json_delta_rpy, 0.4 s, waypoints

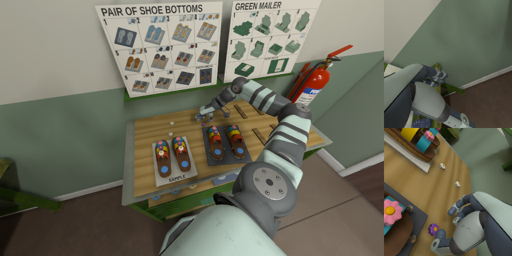R 443 -433 931, 1 1 -100, 73 69 1, 18, tips 14 18 91, 14 61 92, 5 37 62, -9 34 55. L 450 356 1105, 0 0 -100, -100 0 0, 81, tips 13 10 103, 18 -89 104, 3 -89 105, -11 -90 102. Base. Head -41 49. Camera 114 -53 1453, 49 -43 -76, -66 -75 0

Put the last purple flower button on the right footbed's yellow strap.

{"right": {"position": {"x": 10.6, "y": -5.8, "z": -28.3}, "rotation": {"roll": -0.3, "pitch": -0.4, "yaw": 2.2}, "thumb": {"thumb_x": 0.0, "thumb_y": 0.2, "thumb_z": 0.0}, "index": {"index_x": -0.3, "index_y": 0.6, "index_z": -0.1}, "middle": {"middle_x": 0.0, "middle_y": 0.0, "middle_z": 0.1}, "ring": {"ring_x": 0.0, "ring_y": 0.0, "ring_z": 0.1}}, "left": {"position": {"x": -1.7, "y": 0.1, "z": 0.8}, "rotation": {"roll": -0.1, "pitch": -0.1, "yaw": 0.0}}, "base": {"forward": 0.0, "left": 0.1, "turn_left": 0.0}}
